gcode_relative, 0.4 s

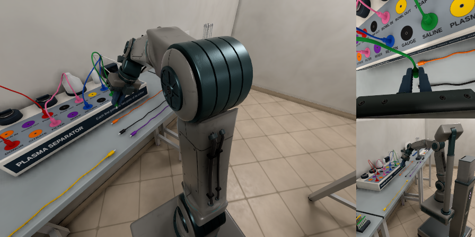R 523 109 112, 21 51 -83, 24 -85 -46, 12. Base. Camera -4 110 451, 64 -35 -69, -49 -87 0

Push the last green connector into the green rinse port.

G91 G1 X44.8 Y-78.6 Z21.3 A0.7 B-11.2 C10.6 S0.0
